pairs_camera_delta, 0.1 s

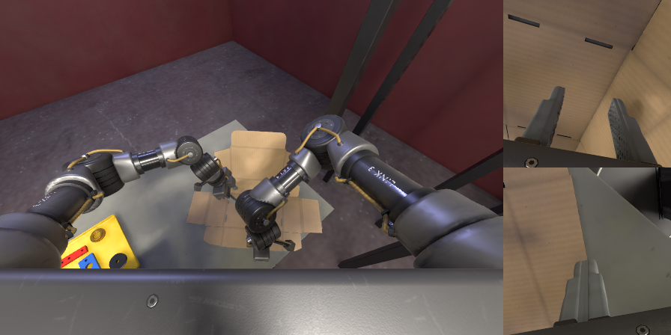R 30 282 660, 0 56 83, -2 83 -56, 0. L -71 108 764, 37 52 77, 2 -83 56, 45. Base. Head 0 56. Camera 764, 0 -56 -83

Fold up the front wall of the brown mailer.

R: position x=-1 y=+0 z=+0 rotation rx=+0.0 ry=+0.0 rz=+0.0 | L: position x=-1 y=+1 z=+0 rotation rx=+0.1 ry=+0.0 rz=+0.0 | base forward=-4 left=+0 turn_left=-3.5
